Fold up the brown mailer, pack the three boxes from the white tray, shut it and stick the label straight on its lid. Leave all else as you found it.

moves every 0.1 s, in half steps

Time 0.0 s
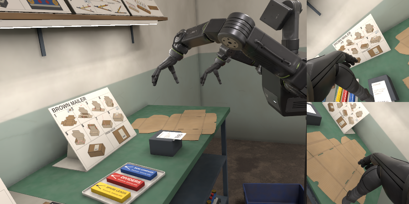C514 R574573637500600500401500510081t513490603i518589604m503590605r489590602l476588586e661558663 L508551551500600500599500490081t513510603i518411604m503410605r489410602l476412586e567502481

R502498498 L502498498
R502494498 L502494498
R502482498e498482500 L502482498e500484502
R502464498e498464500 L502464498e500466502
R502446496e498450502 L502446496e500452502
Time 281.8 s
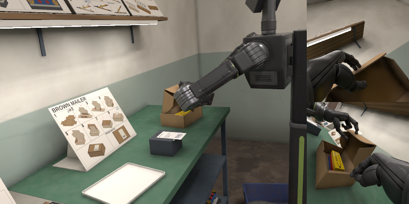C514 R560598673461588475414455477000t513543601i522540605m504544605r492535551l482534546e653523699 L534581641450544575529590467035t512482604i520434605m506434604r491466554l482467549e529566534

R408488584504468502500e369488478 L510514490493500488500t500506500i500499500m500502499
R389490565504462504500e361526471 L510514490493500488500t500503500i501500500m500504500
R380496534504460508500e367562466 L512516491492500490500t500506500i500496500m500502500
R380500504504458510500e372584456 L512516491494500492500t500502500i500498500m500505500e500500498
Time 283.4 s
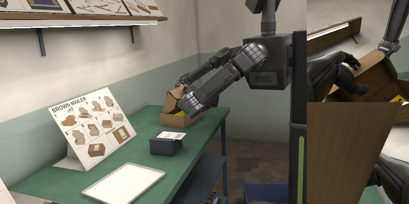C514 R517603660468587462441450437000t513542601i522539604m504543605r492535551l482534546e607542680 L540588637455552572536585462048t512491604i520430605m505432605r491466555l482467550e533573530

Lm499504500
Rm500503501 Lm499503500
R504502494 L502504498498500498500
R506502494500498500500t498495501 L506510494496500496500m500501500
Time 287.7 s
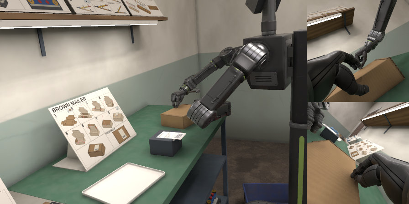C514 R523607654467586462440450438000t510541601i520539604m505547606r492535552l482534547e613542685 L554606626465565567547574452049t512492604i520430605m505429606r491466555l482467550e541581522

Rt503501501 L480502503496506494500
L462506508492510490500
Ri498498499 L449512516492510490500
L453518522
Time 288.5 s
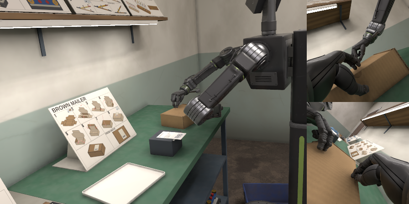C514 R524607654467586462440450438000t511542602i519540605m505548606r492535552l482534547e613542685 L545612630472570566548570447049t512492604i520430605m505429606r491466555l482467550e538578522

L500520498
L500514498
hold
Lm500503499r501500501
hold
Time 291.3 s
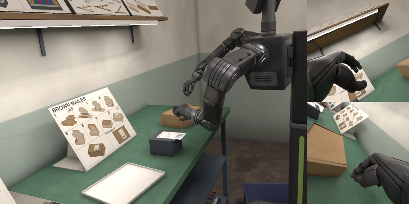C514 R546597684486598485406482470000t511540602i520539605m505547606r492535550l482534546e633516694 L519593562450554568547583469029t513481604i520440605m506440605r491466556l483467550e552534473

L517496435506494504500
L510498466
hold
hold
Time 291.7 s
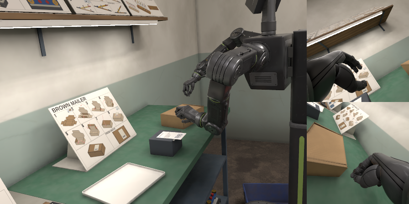C514 R546597684486598485406482470000t511539602i520539604m505547605r492535550l482534546e633516694 L522592552447551568546585473029t513481604i520440605m506440605r491466556l483467550e554530472

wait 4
R504498500 L504498500
hold
Ri500501501
hold
L502500500
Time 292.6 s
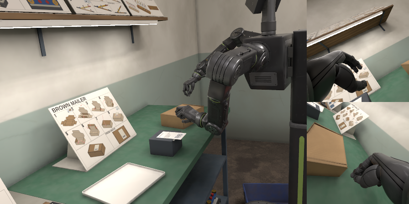C514 R546597684486598485406482470000t511539602i520540605m505547605r492535550l482534546e633516694 L522592551446551568546585473029t513481604i520440605m506440605r491466556l483467550e554530472

hold
Rm500498499
B496502504
B486508516
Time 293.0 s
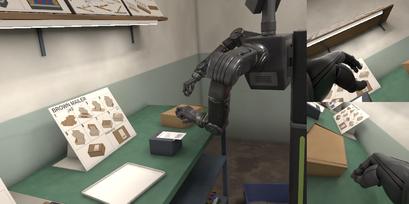C514 R546598683486598484407482469000t511539602i520539605m505547605r492535550l482534546e633516694 L522592550446551567546584473029t513481604i520440605m506440605r491466556l483467550e554530471

R504496496 B475513528
B472515532
B478512525
hold
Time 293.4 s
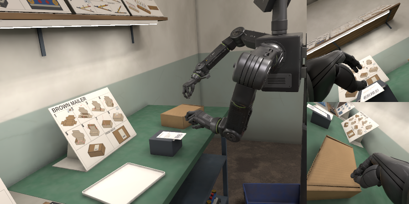C514 R544596662487598485410482461000t511539602i520539605m505547605r492535550l482534546e629515683 L531592527440550563548585478029t513481604i520440605m506440605r491466556l483467550e568530454

hold
hold
L500500506500500500500
L504498492
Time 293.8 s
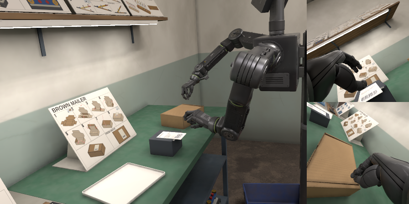C514 R542598666488598483409482462000t511539602i520539605m505547605r492535550l482534546e628516682 L529593531441551562548584477029t513481604i520440605m506440605r491466556l483467550e568530454

Ri501502500
hold
Rt501498500
hold
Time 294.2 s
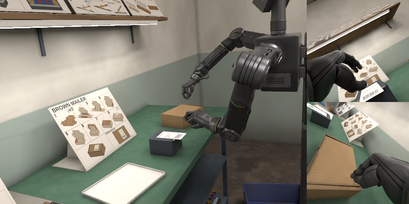C514 R543597664487598484409482462000t511538602i520538604m505546605r492535550l482534546e628516682 L530592530441550563548585477029t513481604i520440605m506440605r491466556l483467550e569530454

hold
hold
Ri502503501 L500512500
L494526504
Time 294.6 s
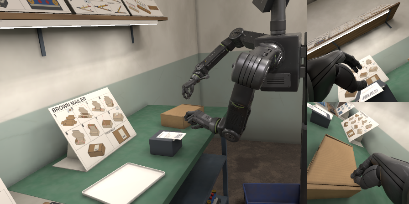C514 R543597664487598484409482462000t511538601i520538604m505546605r492535550l482534546e629515682 L529593530441550563548585477029t513481604i520440605m506440605r491466556l483467550e568531454

L488550507
L486566507
Rt500499501 L486566507
L488554505
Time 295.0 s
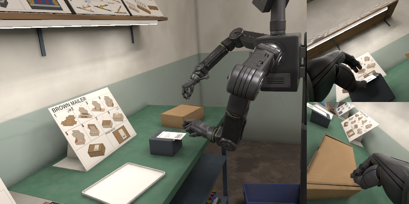C514 R543597664487598484409482462000t511538602i521539604m505546605r492535550l482534546e628515682 L527603531441550563548585477029t513481604i520440605m506440605r491466556l483467550e565539456

L484534507t500496499i500502499m500503499r500500499
Rt501499500 L479518511t500499500i500502500m500503500r501500500
L473510515t500499500i500501500m500501500
L473506515t500495499i500502500m500502499r500500499l500500499
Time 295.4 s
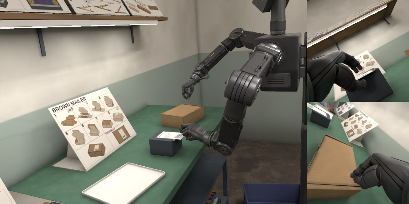C514 R543597664487598484409482462000t511538601i521539604m505546605r492535550l482534546e629515682 L523607533441550563548585477025t513479604i520441605m506442605r492466556l483467550e564544458

Rt501500501i500502501 L475504513t500497500i500503500m500504500r499500500l500500501
L479500511i500504500
Lt500499501i500504500l500500501
Lt500500501i499500500
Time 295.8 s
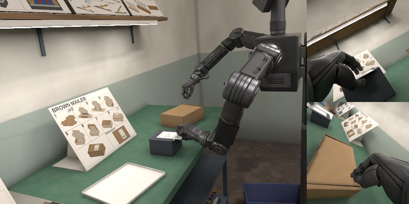C514 R543597664487598484409482462000t511539602i521540605m505546605r492535550l482534546e629515682 L520607535441550563548585477018t513476604i520446605m505446605r491466556l482467550e563545459

Lt500494499i499502500m500503499r500500499l500500499
Lt500497500i500504500m500503500r501500500
Lt500496500i501504500m500505500
Li501504501
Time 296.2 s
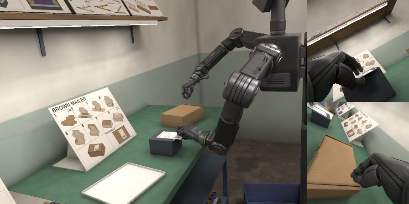C514 R543597664487598484409482462000t511539602i521540605m505546605r492535550l482534546e629515682 L519607535441550563548585477011t513472604i520449605m506450605r492466555l482467549e563545459

Lt500497500i500504500m500505500l500500501
Ri500499500 Lt500496500i500505500m500505500
Li500507499m500505500
Lt500497500i500505500m500505500
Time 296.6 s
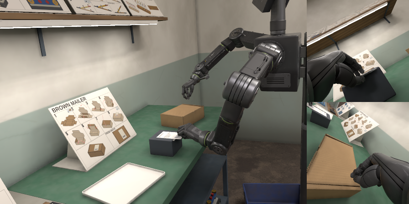C514 R543597664487598484409482462000t511538602i521539605m505546605r492535550l482534546e629515682 L520607535441550563548585477003t513470604i520455605m506454606r492466556l482467550e563545459

Lt500496500i500505500m499500500
L500500500t500495500m500500499
Ri499501500 Lt500498500i499501500m500503499
Lt500494497i498504498m500507497r499500499l500500499
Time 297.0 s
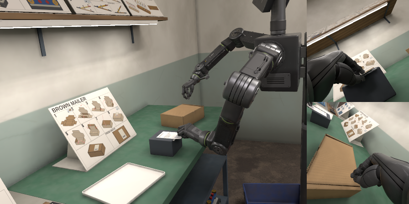C514 R543597664487598484409482462000t511538602i520539604m505546605r492535550l482534546e628516682 L520607535441550563548585477001t513469605i520457606m506454606r492466556l482467550e563545459

Lt501489495i498507497m499509496r499500497l500500498
Lt501485494i498508497m499510496l501500498
Li498507497l501500498
Ri501501501 Lt501487495m499509496r500500498l501500498
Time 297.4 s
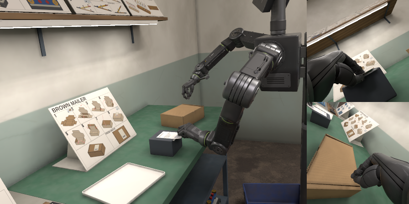C514 R543597664487598484409482462000t510538602i519539604m505546605r492535550l482534546e628516682 L519607535440550563547585477000t513467604i520458605m507455606r491466553l482467548e563545459

Rt501500500 Lr500500498
Lr500500498l500500498
hold
Lr500500498l500500498
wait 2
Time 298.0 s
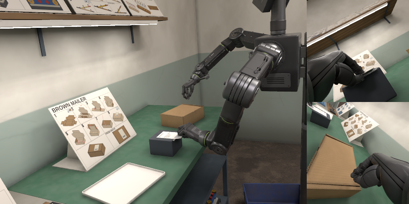C514 R543597664487598484409482462000t511538602i520540605m505546605r492535550l482534546e628516682 L519607535440550563547585478000t513467604i520457605m506455606r492466550l482467545e563545459

L502498500m498509495r500499498l500499498
L504490498
L508478496
L512466495
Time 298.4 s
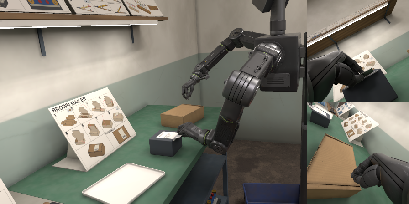C514 R542598664487598484409482462000t511538602i520540605m505546605r492535550l482534546e628516682 L519605535441550563548585477000t512466604i519458605m505456605r492466548l482466543e563544459

Rt500500501 L520452491
L527442487t502491497i499506498m500505498r500499499l500499499
L531436487t501493498i499505498m500504499
Ri499499500 L533430486t501492497m500504498
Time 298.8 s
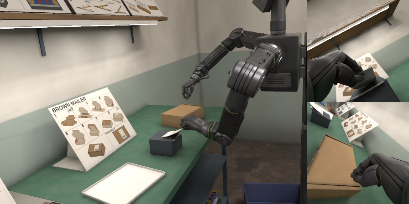C514 R543597664487598484409482462000t510539603i520540605m505547605r492535550l482534546e629515682 L524596533441551562548585477000t513467604i520458605m505457605r492465547l481465543e566536456

L535428486t501490496m499505497r500499500
L533430486t501488495i498506497
Rt501500500 L525448489m499506497
L514470495
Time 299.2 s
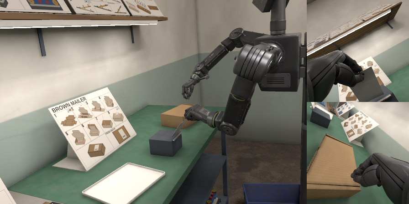C514 R543597664487598484409482462000t510538603i520540605m505547605r492535550l482534546e628515682 L528587531441551562548585477000t512466604i519458605m505457605r492464547l481465542e570526453

Lt501491497i499506498m500505498
Lt501493498i499505498m500504498
hold
Li499504498
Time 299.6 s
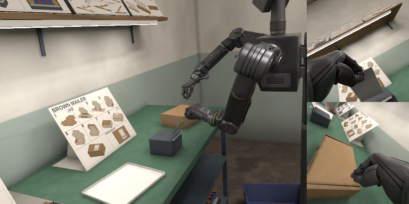C514 R543597664487598484409482462000t510538603i520540605m505547605r492535550l482534546e628516682 L528585530441550563548585477000t512467604i520458605m505457605r492464547l481465542e571524453

L500498504t501492497
L493498514
L483496527500502500500
L472494545502504500500
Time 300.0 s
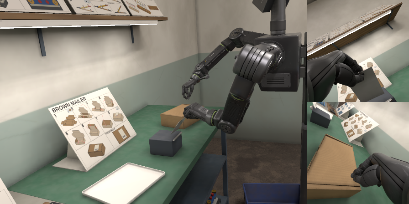C514 R543597664487598484409482462000t510538603i520540605m505547605r492535550l482534546e628515682 L526585533441550563548585477000t512467604i520458605m505457605r492464547l481465542e570526453

L461492564
L452490586502506500500
L447490604502506500500t501490497i498506498
L448490618502508500500t501489496m500505497
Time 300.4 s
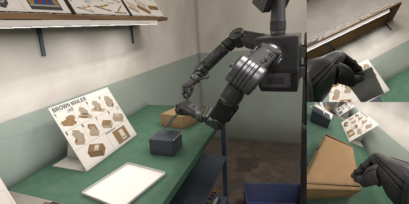C514 R543597664487598484409482462000t510538603i520540605m505547605r492535550l482534546e628515682 L518584547443550566547585477000t512466604i520458605m505457605r492464547l481465542e566534456

L454490628502506498500t501488495i498507497m500506497
L462492634500506498500
L473494639500506498500e438586575
L485494639500508500500
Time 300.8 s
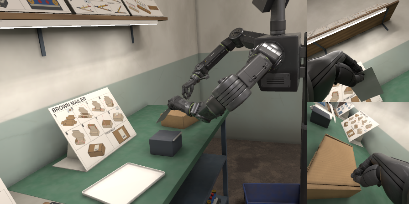C514 R543597664487598484409482462000t510538603i520540605m505547605r492535550l482534546e628515682 L512583566446550568547585476000t512466603i520459605m506457605r492464547l481465542e557548464

L497496642502508500500
L509496643
L519498643502506498500e453572610
L527496641500506498500e458564616
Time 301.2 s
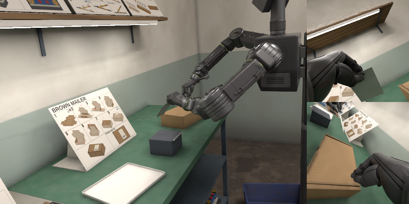C514 R543597664487598484409482462000t510538603i520540605m505547605r492535550l482534546e629515682 L513583592449549570547585475000t512466603i520459605m506457605r492464547l481465542e548561480

L537498638500506498500e464556620
L548500634500506500500e474552623
L558500631502506500500e484550623
L566500627e492546624
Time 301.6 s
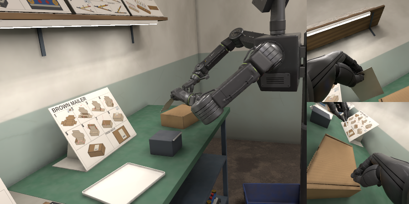C514 R543597664487598484409482462000t510538603i520540605m505547605r492535550l482534546e629515682 L520583614451549572546585474000t512466603i520459605m506457605r492464547l481465542e543570500

L570502621500506500500e500542622
L574502618e508538621
L571502606500506498500e515532611
L564500591e517526597
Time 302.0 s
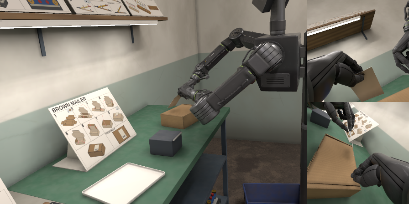C514 R543597665487598484409482462000t510538603i520540605m505547605r492535550l482534546e629515682 L530584631453549573546585473000t512466603i520459605m506457605r492464547l481465542e544577519

L551500571e516518577
L538500550e513512557
L525500531500502500500t501492498i499505498m499504498
L513500515
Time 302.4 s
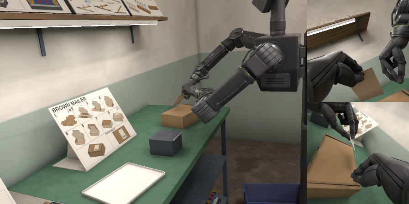C514 R543597665487598484409482462000t510538603i520540605m505547605r492535550l482534546e629515682 L537584642454549574546584472000t512467604i520459605m505457605r492464547l481465542e546579529

hold
Li498504498
L502498498
hold
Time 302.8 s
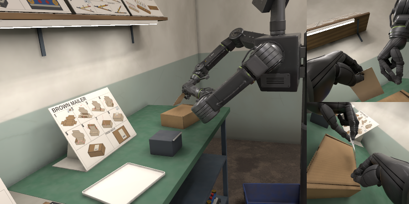C514 R543597665487598484409482462000t510538603i520540605m505547605r492535550l482534546e629515682 L537584642454549574546584472000t512466604i520458605m505457605r492464547l481465542e547579530

hold
hold
L500498496
hold
hold
L500498496
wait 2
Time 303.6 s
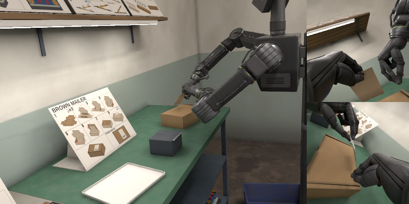C514 R543597665487598484409482462000t510538603i520540605m505547605r492535550l482534546e629515682 L537584642454549574546584472000t512466604i520458605m505457605r492464547l481465542e547579530

hold
L502510502502498500500
L504522506502494498500
L504530506
L504528502
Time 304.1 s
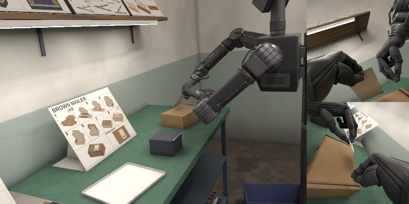C514 R543597665487598484409482462000t510538603i520540605m505547605r492535550l482534546e629515682 L537586643453549574547584474000t512466604i520458605m505457605r492464547l481465542e548581531

L508526494
R500498496 L515526489
R492500490 L519530483
R483504479 L521534481e510512490
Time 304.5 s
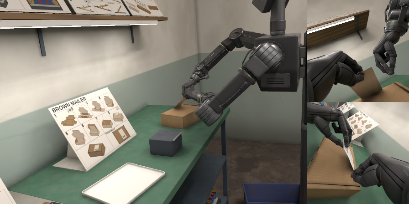C514 R543597664487598484409482462000t510538603i520540605m505547605r492535550l482534546e628515682 L539592642453549573547584474000t512466604i520458605m505457605r492464547l481465542e550583531

R466508464 L521536481e510510490
R452514452 L517536483
R445518443 L515538487
R443522441 L511538488
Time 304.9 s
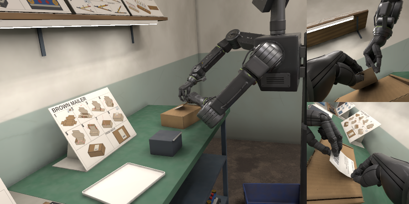C514 R536600658488598484409482462000t510538603i520540605m505547605r492535550l482534546e621517679 L542598640453549573547584474000t512466604i520458605m505457605r492464547l481465542e552585529

R454522450 L508536492
R468520464 L506536494
R483518479 L504524496
R492518490
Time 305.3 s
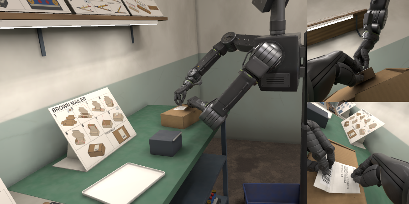C514 R529603652488598484409482462000t510538603i520540605m505547605r492535550l482534546e614520675 L543603639453549574547584474000t512466604i520458605m505457605r492464547l481465542e554587529

R498518496 L502504498
R500516498
R500512498
R502510498
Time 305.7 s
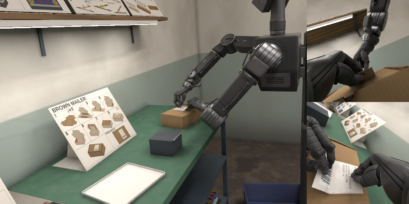C514 R529606651487598484409482462000t510538603i520540605m505546605r492535550l482534546e614523675 L543604639453549573547584474000t512466604i520458605m505457605r492464547l481465542e555588529

Rt501505498i499497499m500496498r500500501l500500501
Rt503516492i498492496m499490495
Rt505526485i496487493m499485492r500500499l500501499 Lt501490496i498506498m500505498
Rr500500498 Lt500492497m500504498
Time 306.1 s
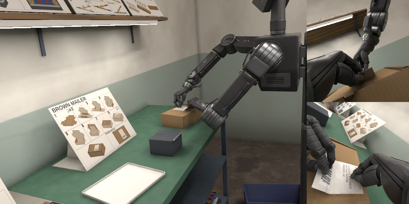C514 R529606651487598484410481462000t511543601i519536603m505546604r492535551l482534546e613523675 L543604639453549573547584474000t512466604i520458605m505457606r492464547l481465542e555588529

Rt505522487i496492496
Ri497492495r500500498l500501498
R502508500i497491495m501486493 Lt500496499i500503499m500502499
R504514500t505519488r499501498 L500496498t501500500i500499500m500500501
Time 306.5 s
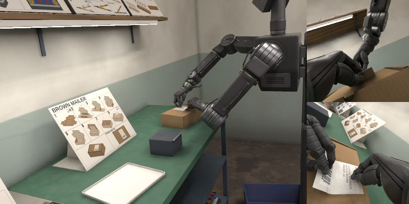C514 R528606651487598484410481462000t512546600i519536603m503544603r492535548l482535544e613523675 L543604639453549574547584474000t512467604i519458605m505457606r492464547l481465542e555588529

R504514500 L500494498t500501500m500499500
R504514498t503518488i497491496 L502492500t500502500i500498500m500498500
Rt501512493i499494498m499492497r500501498l500501498 L502492498t500499500i500499500m500500499
Rt500504497i500498499m499496499 L506492496t500499500i500499500m500499500
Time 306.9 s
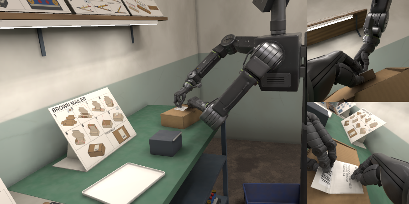C514 R529606651486598484410481462000t512545601i519536603m505544603r491536547l481536543e613524675 L543603639453549573547584474001t511470605i519457605m505456606r492464547l481465542e555587529

Rt499496502i501502500m500500501r500501498 L508494492t501505499i500492500m500492500r500501501l500500501
Rt499494503i501504500m500502502r500501500l500499500 L512496491t501506499r500501504l501502502
Rt499495503i501504500m500502503r500499502l501498502 L517496487t502505498i500493500r500501503l500501503
Rt498495503i501503500r500499504l501498503 L521496485r500501506l501502505
